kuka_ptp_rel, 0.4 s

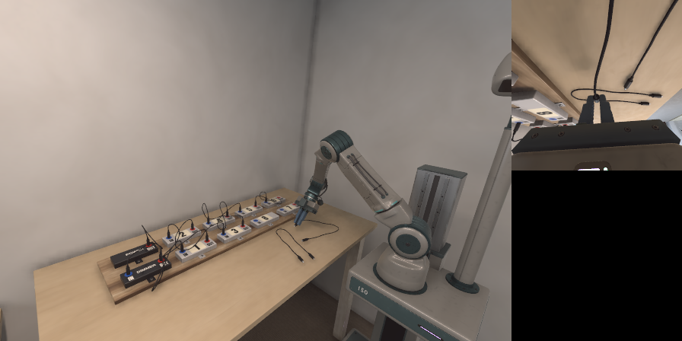R joints 76 44 -41 109 65 72 28, 38 -470 59, 57 -3 -82, 5 100 0, 10. Torso joints 516. Base. Camera 912 184 646, -63 -71 -30, -76 65 4

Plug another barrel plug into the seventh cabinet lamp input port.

PTP_REL {A1 -6.50, A2 0.28, A3 -4.79, A4 -8.09, A5 -10.50, A6 -2.80, A7 5.39}
GRIP(0.3)
